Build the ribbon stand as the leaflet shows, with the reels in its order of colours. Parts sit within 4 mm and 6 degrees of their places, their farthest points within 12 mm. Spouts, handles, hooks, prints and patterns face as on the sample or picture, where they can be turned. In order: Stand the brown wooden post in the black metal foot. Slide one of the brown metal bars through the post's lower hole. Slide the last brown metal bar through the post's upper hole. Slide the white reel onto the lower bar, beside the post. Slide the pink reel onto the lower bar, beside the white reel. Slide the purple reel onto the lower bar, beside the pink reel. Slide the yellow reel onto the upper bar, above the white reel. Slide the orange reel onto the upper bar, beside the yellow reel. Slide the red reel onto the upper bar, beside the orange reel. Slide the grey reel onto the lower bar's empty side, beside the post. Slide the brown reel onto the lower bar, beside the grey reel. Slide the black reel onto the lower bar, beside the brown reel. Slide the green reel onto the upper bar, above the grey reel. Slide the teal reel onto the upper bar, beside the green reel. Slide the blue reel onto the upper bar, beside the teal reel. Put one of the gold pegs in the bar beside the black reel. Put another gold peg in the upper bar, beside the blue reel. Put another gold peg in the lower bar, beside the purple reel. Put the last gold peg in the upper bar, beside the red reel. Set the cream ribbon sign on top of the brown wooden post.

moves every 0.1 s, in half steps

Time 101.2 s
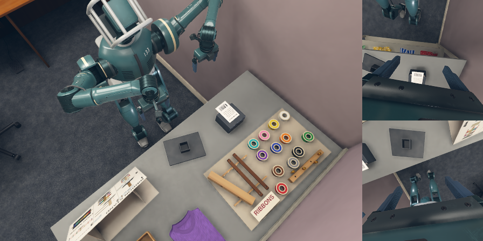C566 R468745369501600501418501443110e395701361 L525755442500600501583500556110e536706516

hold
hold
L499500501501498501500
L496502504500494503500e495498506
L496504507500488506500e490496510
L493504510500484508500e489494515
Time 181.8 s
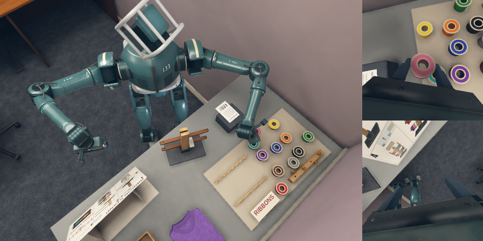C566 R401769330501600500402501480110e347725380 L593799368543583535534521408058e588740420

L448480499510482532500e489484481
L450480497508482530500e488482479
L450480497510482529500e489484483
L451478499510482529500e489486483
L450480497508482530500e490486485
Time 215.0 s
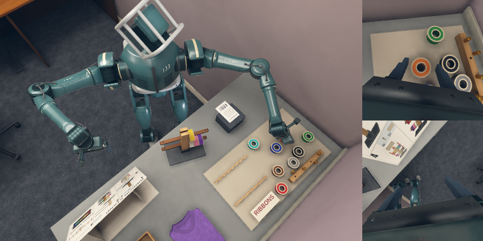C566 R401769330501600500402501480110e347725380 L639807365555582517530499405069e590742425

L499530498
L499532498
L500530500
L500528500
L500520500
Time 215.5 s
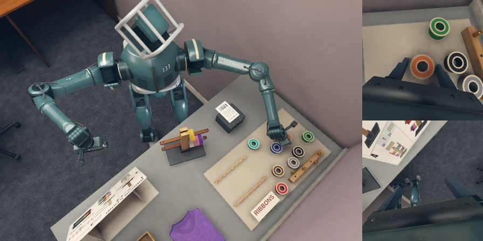C566 R401769330501600500402501480110e347725380 L639815365555582517530500405069e590744423

L500512500
hold
hold
L500500500500500500482
hold
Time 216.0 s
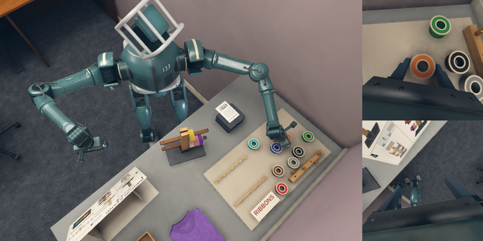C566 R401769330501600500402501480110e347725380 L639816365555582517530499405060e590745423

hold
hold
hold
L500500500500500500493
L500500500500500500504
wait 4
L500490500
L498476501
L494460502499500503500
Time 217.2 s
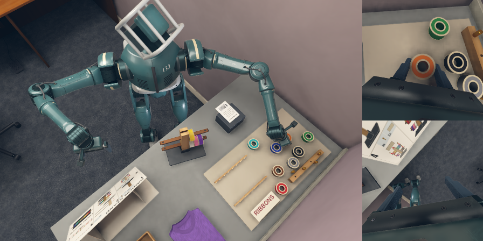C566 R401769329501600500402501480110e347725380 L639813365555582517530499405058e590744424

L486450500499500506500
L464456497496500515500
L443466497492500524500
L430474499491500530500
L422478499491500533500
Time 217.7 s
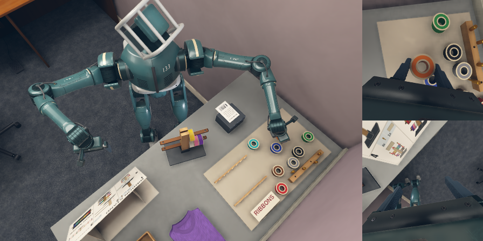C566 R401769330501600500402501480110e347725380 L628803364541590512529499404058e592741430

L418480497490500536500
L418480497490500536500
L418480497490500536500
L418480497490500536500
L417478498490500536500
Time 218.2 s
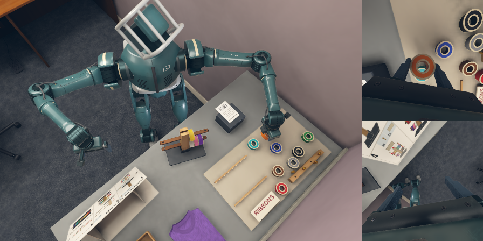C566 R401769330501600500402501480110e347725380 L605797364510599503529500404058e593741437

L418478500490498536500
L420476499490498536500
L418476497490500536500
L418476497489500534500
L418476497489500534500e501496516
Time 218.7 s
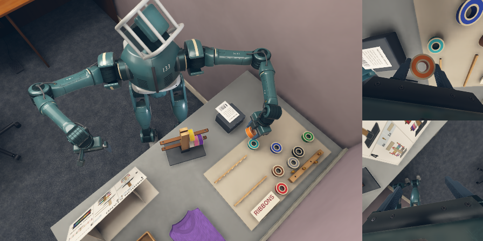C566 R401769329501600500402501480110e347725380 L583790363478597493530500404058e594742442

L418474497490500536500e501498516
L420472499490500536500
L420474499490500536500
L420472499490500536500
L420472499487500535500
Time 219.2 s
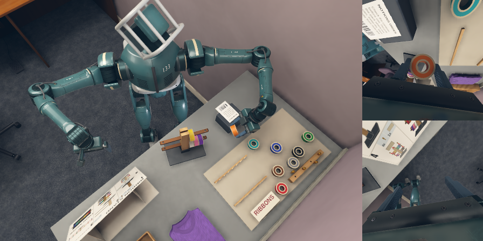C566 R401769330501600500402501480110e347725380 L561782363448584484529501404058e594743446

L421472498489500534500
L421470498490500536500
L424470498489500534500
L431476498490500528500
L442484496495502521500
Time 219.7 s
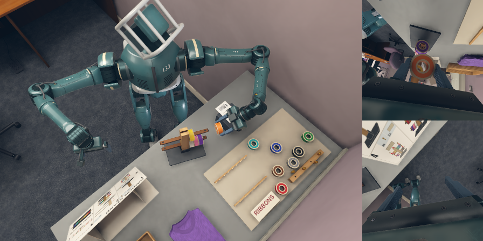C566 R401769330501600500402501480110e347725380 L540775362425562477529500404058e594745448

L461490495
L479498495499500503500
L491500497
hold
hold
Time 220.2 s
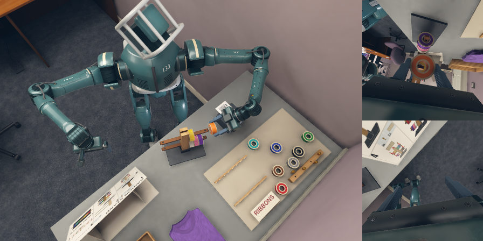C566 R401769330501600500402501480110e347725380 L534774361422558477529500404058e594745447

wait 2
L496500498
L488498496
L482498495
L477500494498500501500
L470500491
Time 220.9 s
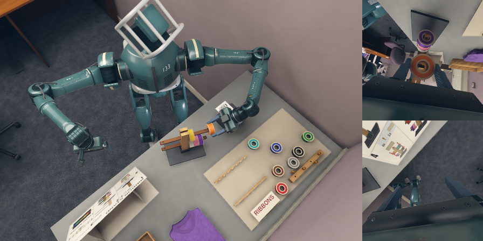C566 R401769330501600500402501480110e347725380 L530774360422558477529500404058e594745445

L463500488e497488478
L458500487
L455500487
L458500487
L461500488
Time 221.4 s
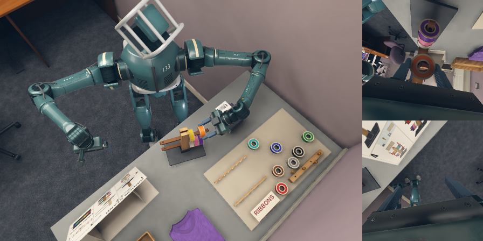C566 R401769330501600500402501480110e347725380 L519774357422558477529500404058e593742438

L467502491
L476504492
L487504495
L494504499
hold
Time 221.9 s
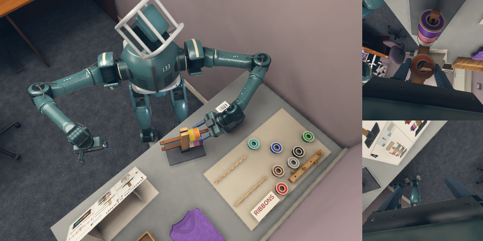C566 R401769329501600500402501480110e347725380 L514775355422558477529500404058e593742434

L500500500
hold
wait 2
L500500500500500500511
hold
hold
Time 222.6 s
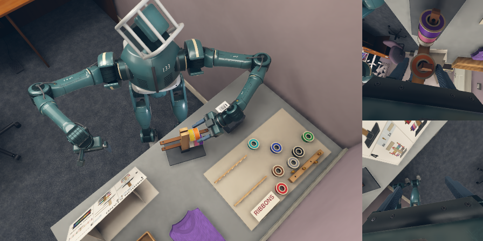C566 R401769330501600500402501480110e347725380 L514775355422558477529500404069e593742434

hold
L503498501
L507494503
L516486506
L527480508
L538476510501500497500
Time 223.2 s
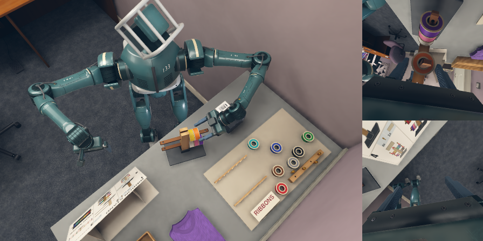C566 R401769330501600500402501480110e347725380 L517772356422558476529500404069e593742436

L547478509500500493500
L559488506501502487500
L573498504502504482500
L584510504505504475500
L594518500505504468500
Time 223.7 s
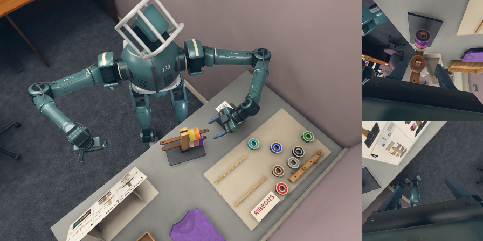C566 R401769330501600500402501480110e347725380 L535770358431569479527497404069e594742441

L597520497505504465500e498484497
L593520498504504466500
L577516499503504472500
L553512500504502481500
L531506499502500489500
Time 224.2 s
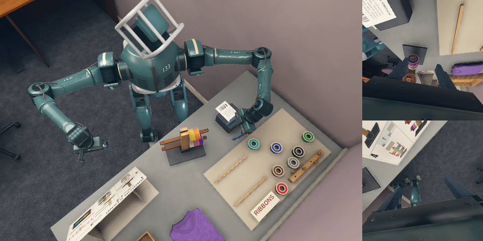C566 R401769330501600500402501480110e347725380 L557774358450585484523494403069e593739440

hold
hold
hold
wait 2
L499500498
hold
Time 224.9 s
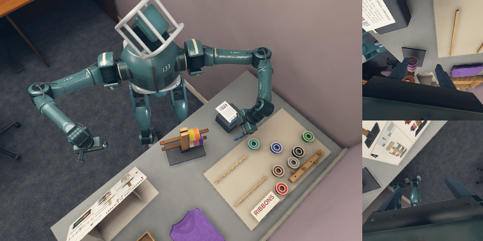C566 R401769330501600500402501480110e347725380 L558775358452586484523494403069e593739440

hold
hold
B501498495
B505494482
B509488464
B513483449
